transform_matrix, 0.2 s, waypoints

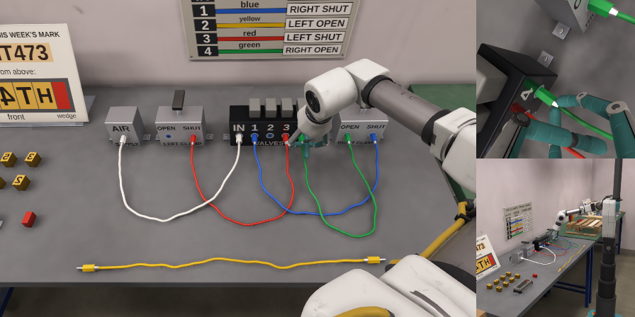R 627 -437 904, 39 -5 -92, -91 12 -39, 34, tips 0 53 154, 7 4 200, -8 4 199. Base. Camera 40 -193 1594, 62 -7 -78, -13 -99 -2
matrix: -0.132 -0.911 0.390 0.627 -0.991 0.121 -0.051 -0.437 -0.001 -0.394 -0.919 0.904; gripper: 0.034; thumb: 0.000 0.053 0.154; index: 0.007 0.004 0.200; middle: -0.008 0.004 0.199
base: 0.000 0.000 0.000

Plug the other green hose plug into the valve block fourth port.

matrix: -0.131 -0.914 0.385 0.624 -0.991 0.120 -0.050 -0.437 0.000 -0.388 -0.921 0.902; gripper: 0.033; thumb: 0.000 0.053 0.155; index: -0.003 0.007 0.197; middle: 0.002 0.006 0.196
